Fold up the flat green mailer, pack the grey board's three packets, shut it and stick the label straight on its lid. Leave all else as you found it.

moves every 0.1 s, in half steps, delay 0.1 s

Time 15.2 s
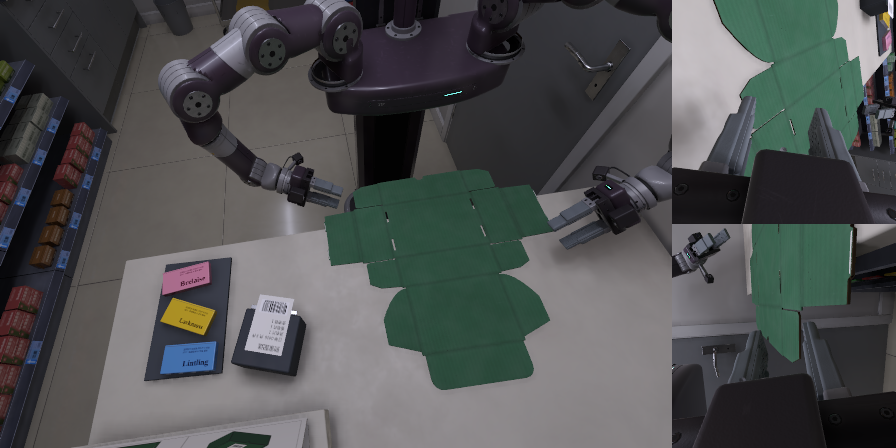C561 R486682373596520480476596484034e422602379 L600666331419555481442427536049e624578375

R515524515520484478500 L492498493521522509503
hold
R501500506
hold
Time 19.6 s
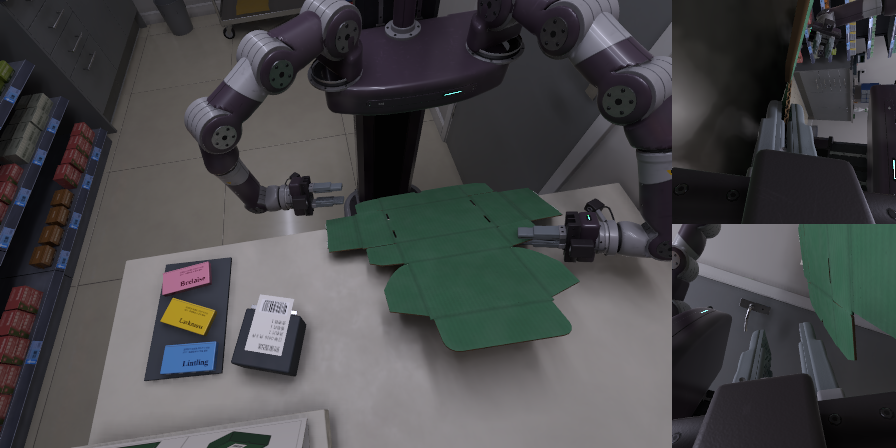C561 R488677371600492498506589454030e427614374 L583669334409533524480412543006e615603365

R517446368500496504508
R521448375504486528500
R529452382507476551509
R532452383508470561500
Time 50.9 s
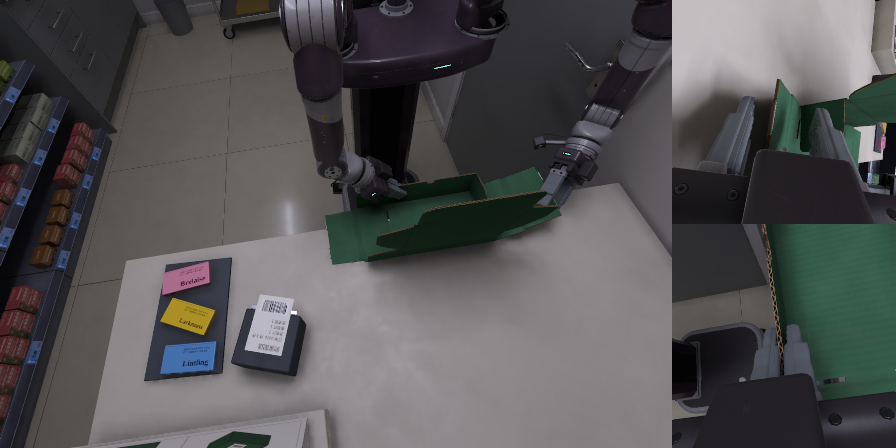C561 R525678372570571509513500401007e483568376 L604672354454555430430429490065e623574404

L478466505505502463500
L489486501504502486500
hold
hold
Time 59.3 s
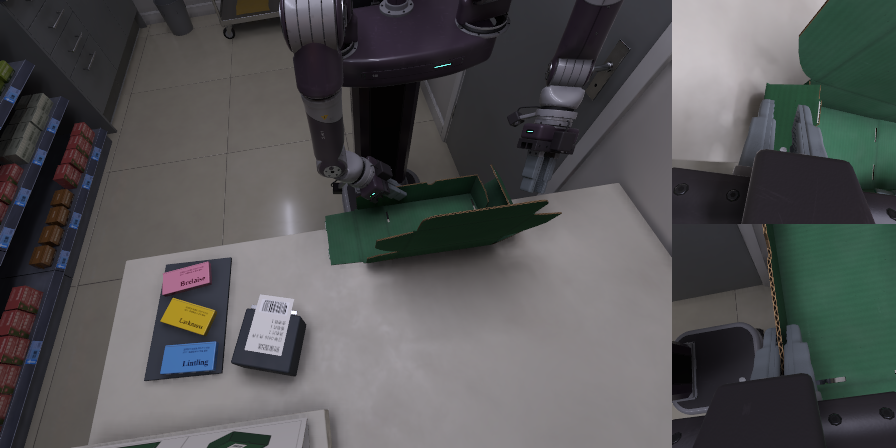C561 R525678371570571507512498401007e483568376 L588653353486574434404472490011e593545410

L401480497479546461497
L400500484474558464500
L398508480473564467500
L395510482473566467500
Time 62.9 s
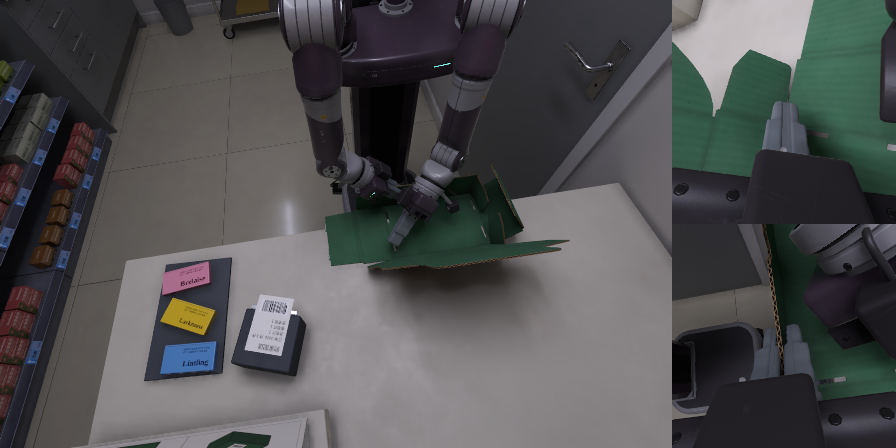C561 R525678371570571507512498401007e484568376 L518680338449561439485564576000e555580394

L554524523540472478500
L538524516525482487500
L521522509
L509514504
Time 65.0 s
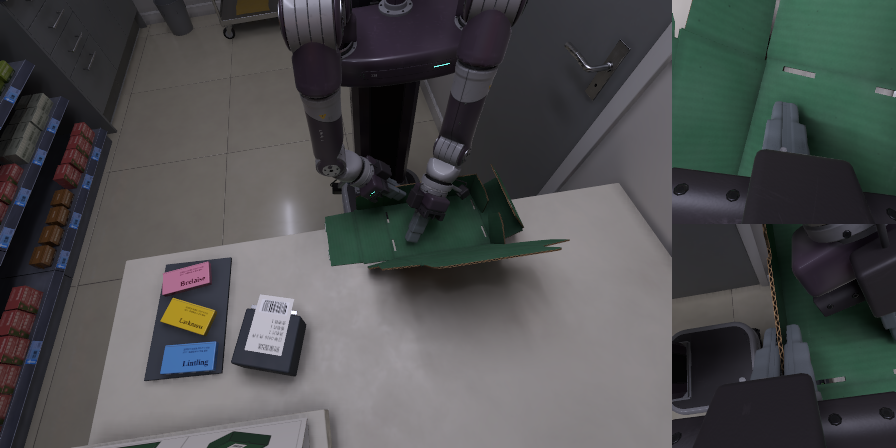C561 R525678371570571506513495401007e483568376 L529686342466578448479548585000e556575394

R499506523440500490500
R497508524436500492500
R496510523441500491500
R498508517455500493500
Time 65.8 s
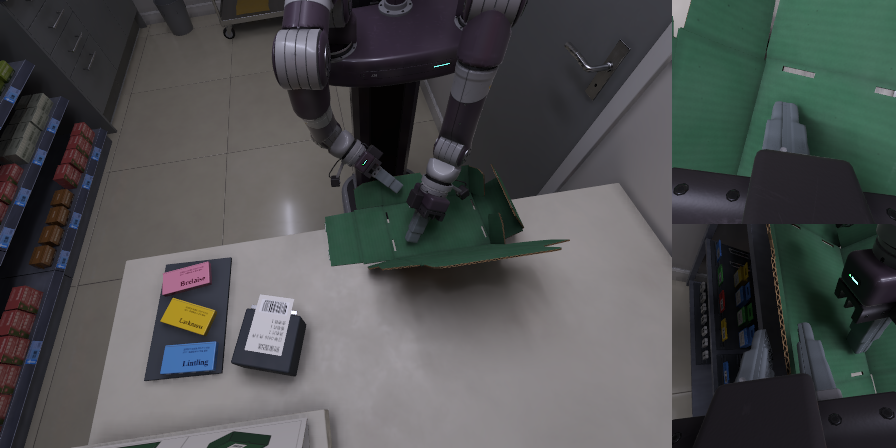C561 R524681378576551460509430429026e477587379 L529686342466578448479548585000e556575394

R496496502
R465476515502500499500
R431456528508504498497
R428458523534516491500
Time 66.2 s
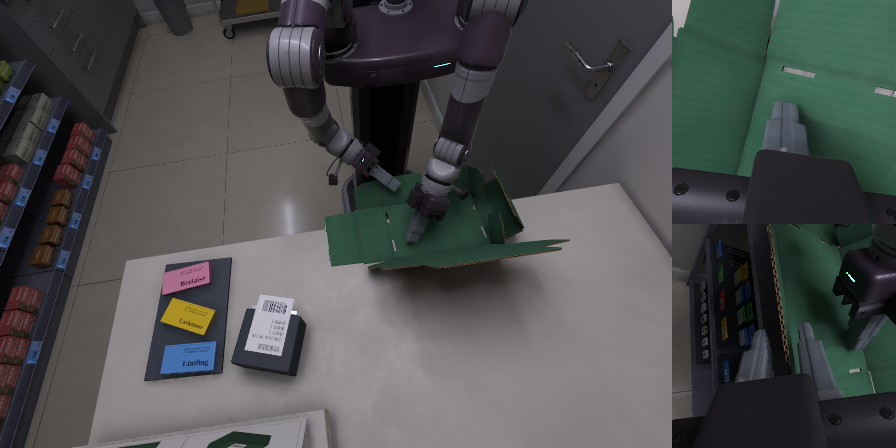C561 R520679379576551460509431429026e471585380 L529686342466578448479548585000e556576394

R444472506561528483497
R455478493574532480500
R458478489576534481497
R458478489577534483500
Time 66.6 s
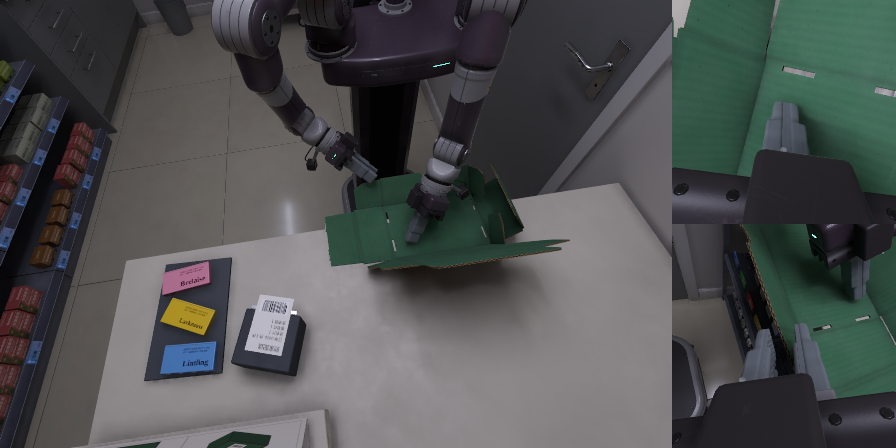C561 R507671381575557467488463408020e456572385 L529686342466578448479548585000e556576394

R458480486575536482496
R461486466571540484500
R466492439568544488496
R473498410566550491500
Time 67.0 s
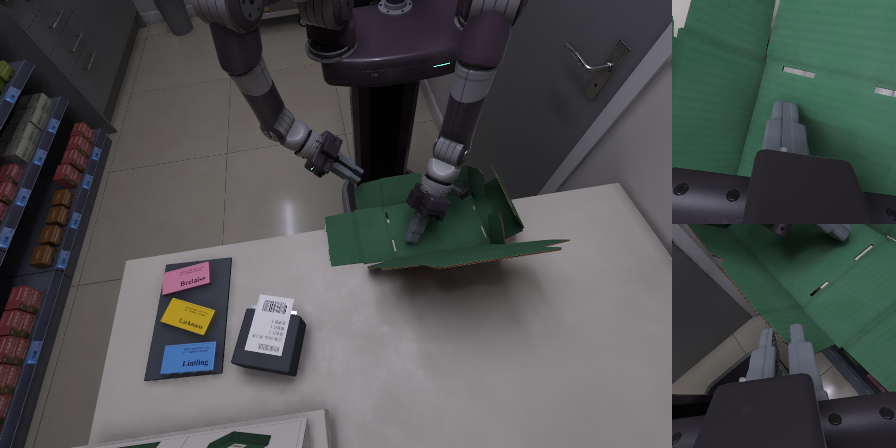C561 R497668377576562479459520411013e452563387 L529686342466578448479548585000e556576394

R478504389561554494500
R481506381560554497500
R482506380558554498492
R490504382551546497500
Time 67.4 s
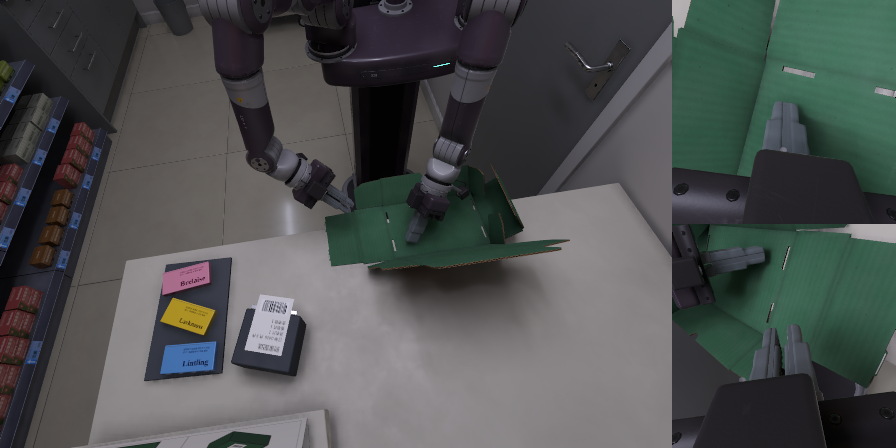C561 R492668357572567482436554446008e457563382 L529686342466578448479548585000e556575394

R502504383538532495500
R517502381524516494500
R531500385511502492500
R556500399507496485500
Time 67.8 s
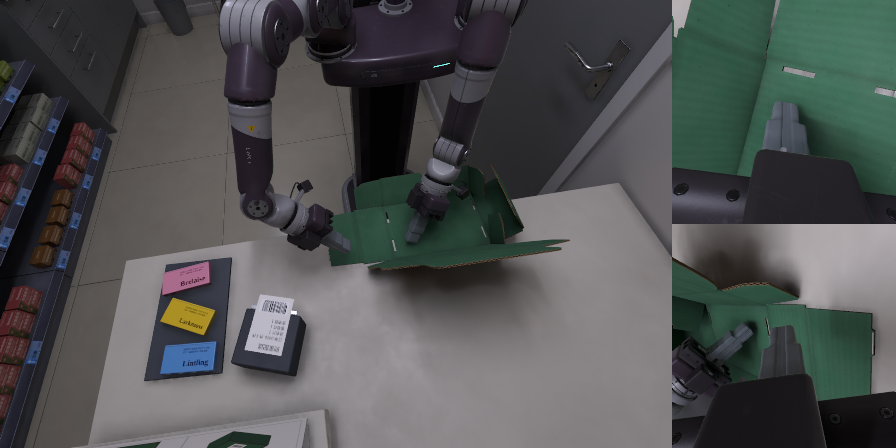C561 R491670327570571488428569489000e462574375 L529686342466578448479548585000e556575394

R582496421508496473500
R600478450509494466500
R603458476509492463500
R567462509505494472500
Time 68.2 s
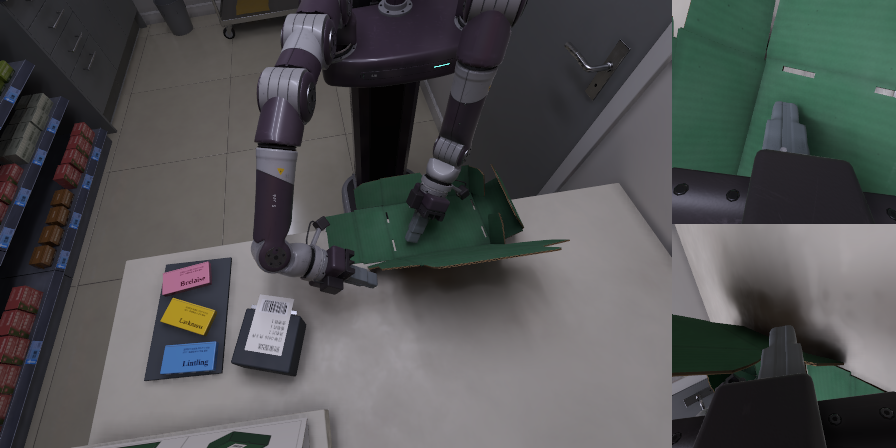C561 R504669310579561496439579492000e470598369 L529686342466578448479548585000e556575395

R522478540
R500484550
R495484549
R495486546
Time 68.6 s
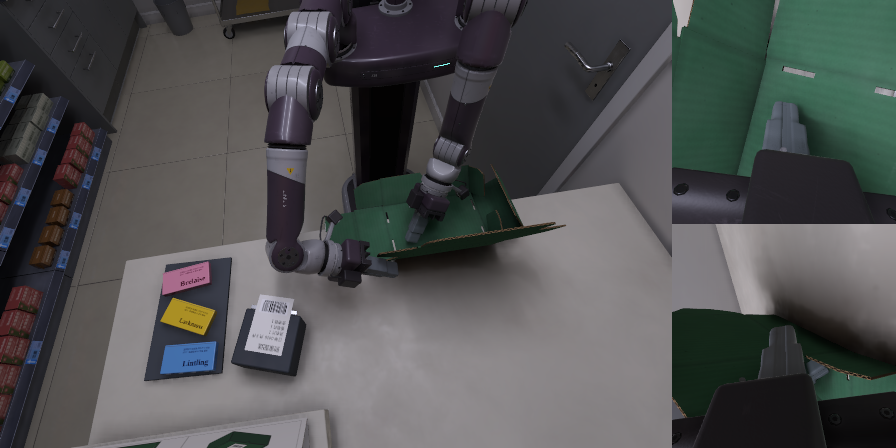C561 R515663315587549501452587493000e472593369 L529686342466578448479548585000e556575394

R496488543
R498492533
R499496519
R502498504
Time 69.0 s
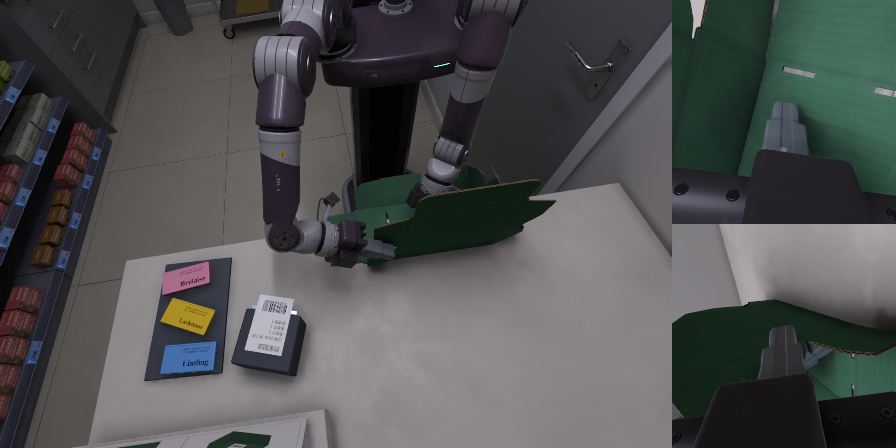C561 R514660323588548500452587493000e471583370 L529686342466578448479548585000e556576394

R503498494
R503500489
R503500489
R505500488
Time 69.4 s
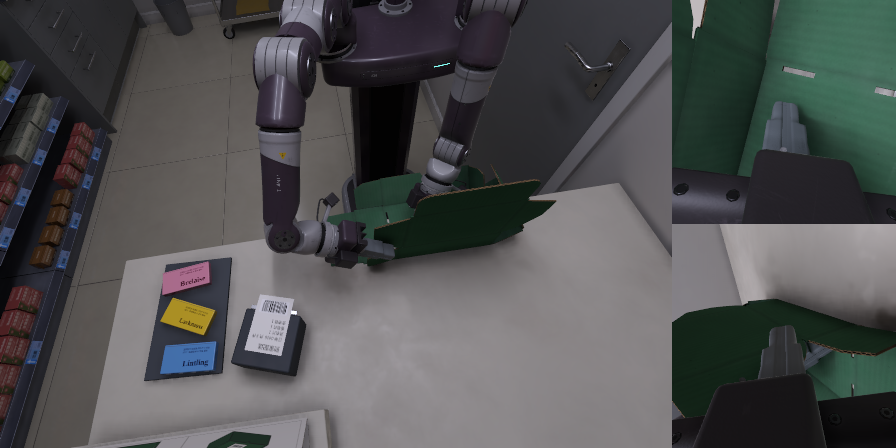C561 R514660322588548501452587493000e471584370 L529686342466578448479548585000e556575394

R501502486
R468524488495504507500
R430546493490510515500
R417560507486518524500
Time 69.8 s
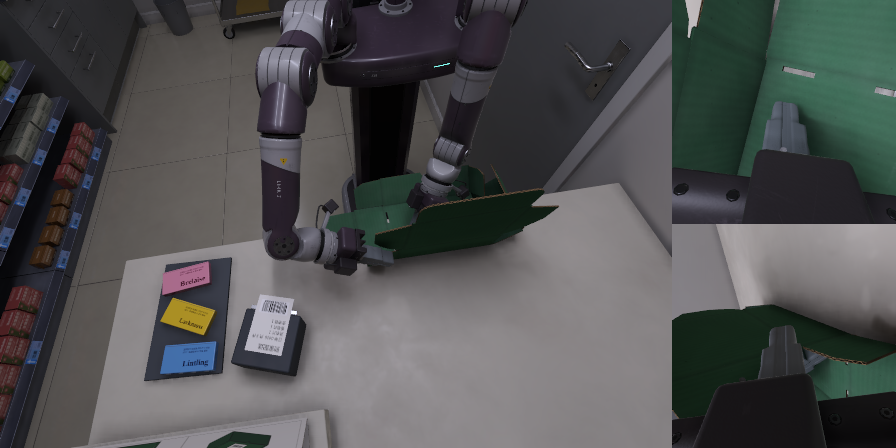C561 R511663319586550500450586492000e470588370 L529686342466578448479548585000e556575394

R426564527478524530500
R451560552473526530500
R476554572475526530500
R491534555484516520500
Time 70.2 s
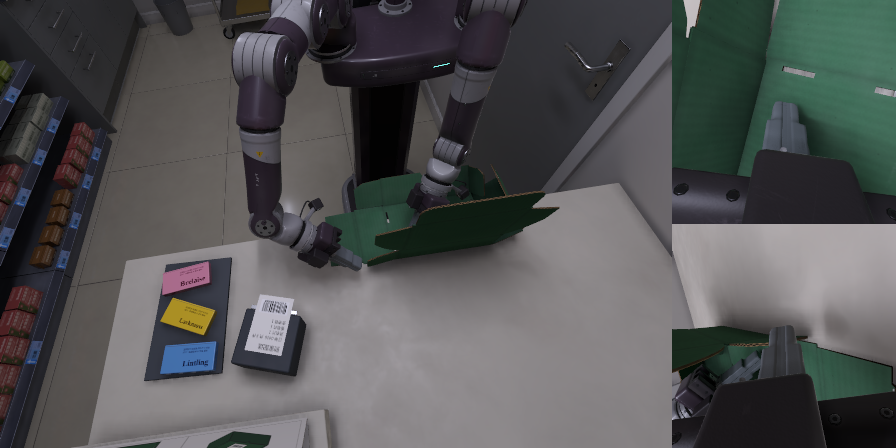C561 R496677324574563477434574489000e463581373 L529686342466578448479548585000e556575394

R497512524496506509500
hold
hold
hold
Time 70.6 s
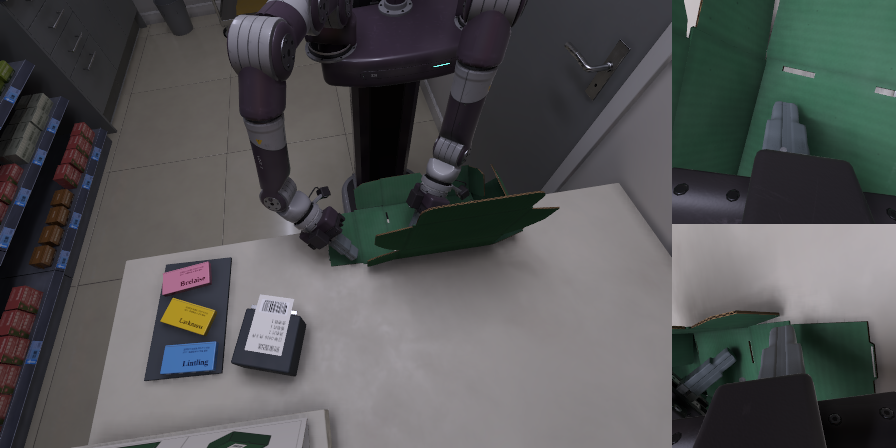C561 R494681331566568467426567490000e463578374 L529686342466578448479548585000e556576394

hold
R504498500
R504498498
hold
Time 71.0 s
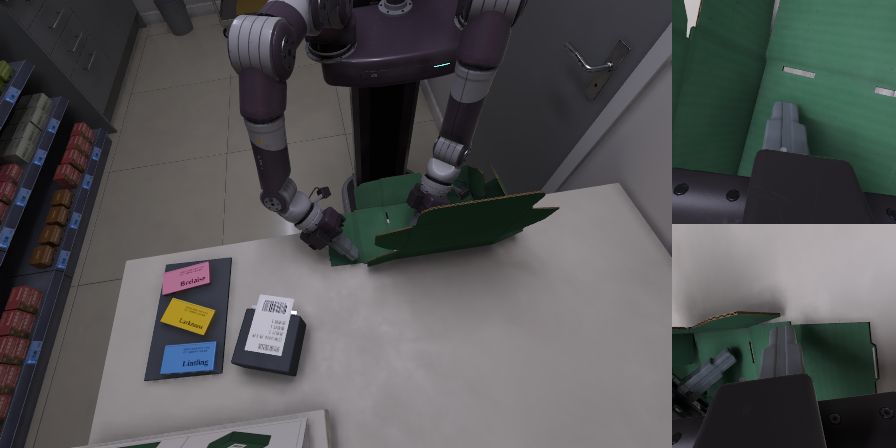C561 R494681331566568467426567490000e463578374 L529686342466578448479548585000e556575394

R503498501
hold
hold
R520504507498500501500 L501506502
R538508511496502502500 L501508502
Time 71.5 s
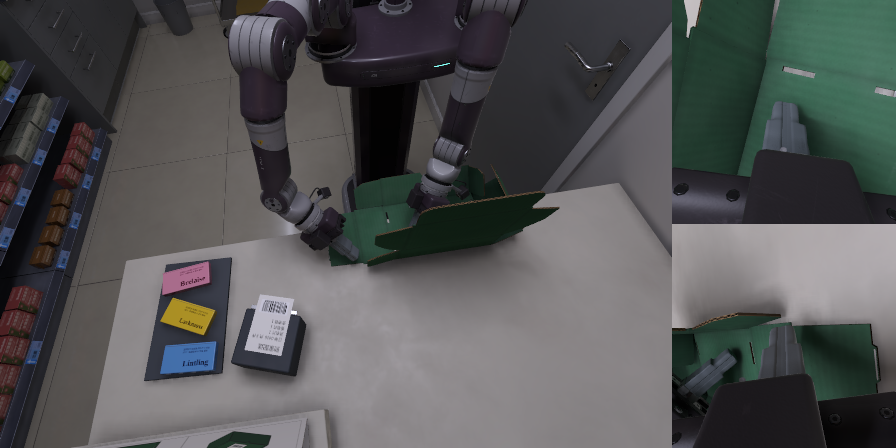C561 R495681331566568468426567490000e463578374 L529686342466578448479548585000e556575394

R545510512497502504500
R543508508497502504500
R531504490500500500500
R517500468503498496500
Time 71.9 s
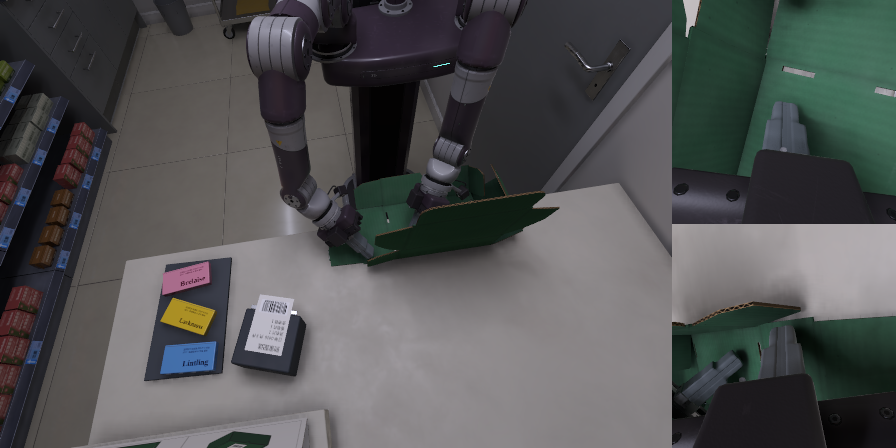C561 R504684332564569465425565490000e470578373 L529687342466578448479548585000e556576394

R514500458503496494500
R517498456506496490500
R528498460508494489500
R541498459509492488500
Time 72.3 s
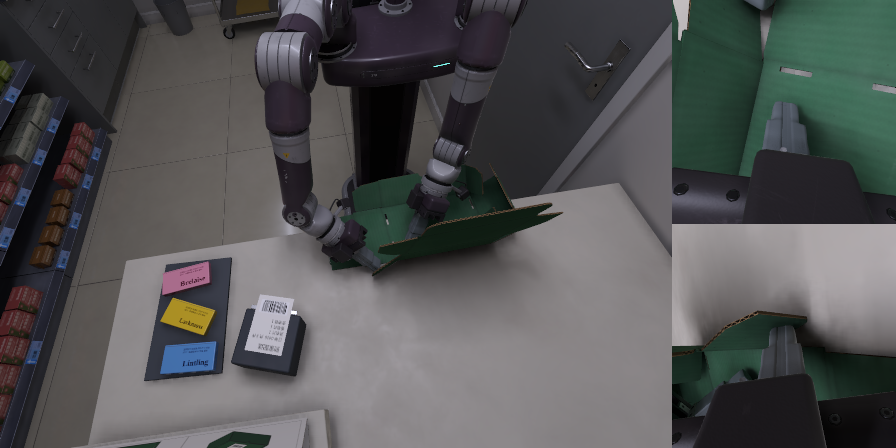C561 R507684325568566470428569490000e472583371 L529686341466578447479548585000e556576394

R549500469512488489500
R549504480513486491500
R543502490511488492500
R533500498510490492500
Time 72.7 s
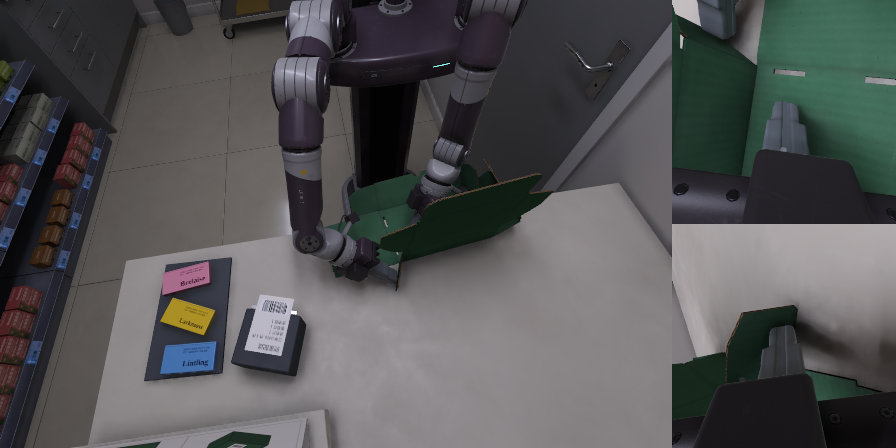C561 R516684318576563482435576490000e476592369 L529687341466578447479548585000e556576394

R504498503499500498500
R473496505489512506500
R457496512485516510500
R450494525485516510500
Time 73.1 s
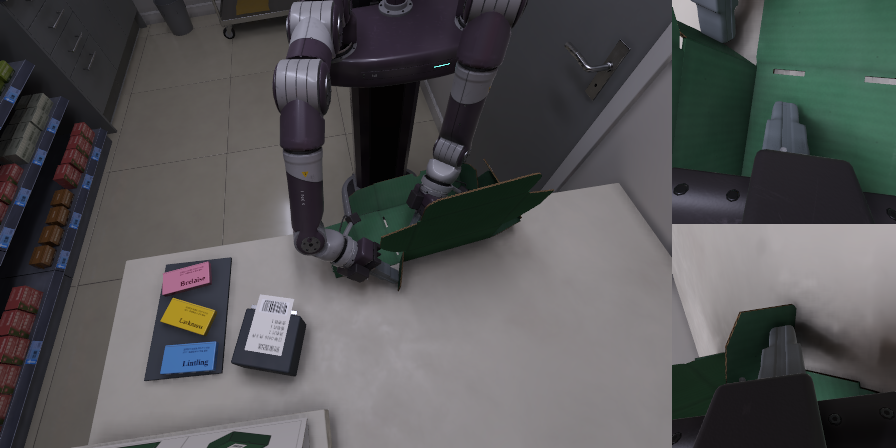C561 R516684318576563481435576491000e476592369 L529687341466578447479548585000e556576394

R439482551490510510500
R430468577494504510500
R438460595499500510500
R452458608502496508510
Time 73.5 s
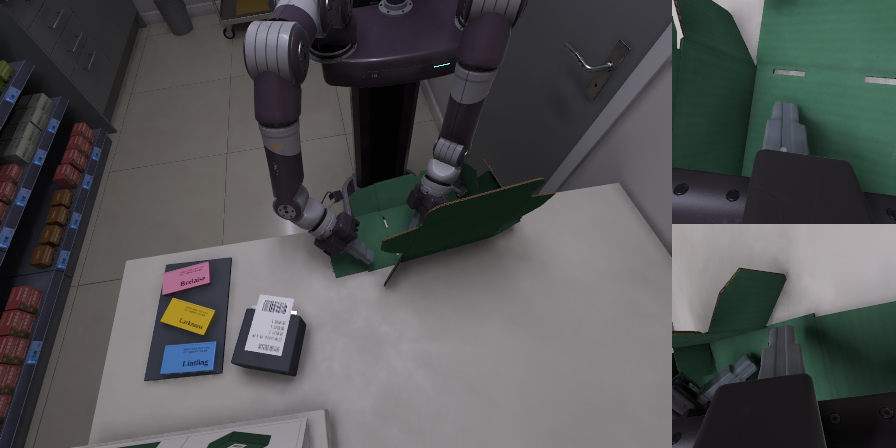C561 R502679331569566470429570490000e468579373 L529687341466578447479548585000e556576394

R467464607495486507506
R478468601484474509507
R493476591465458508500
R506482581449444507508
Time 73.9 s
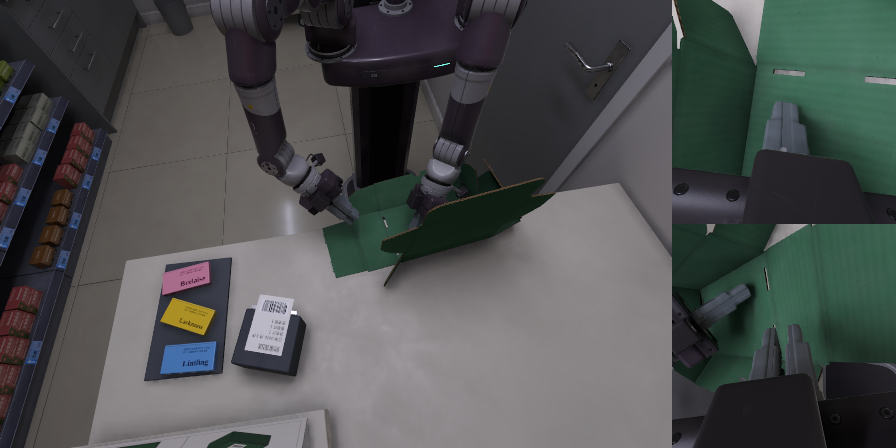C561 R495672351568568473427565479009e460565381 L529687341466578447479548585000e556576394

R511486578441436509500
R512488576441436509507
R513488575440438508500
R519492572439438508505
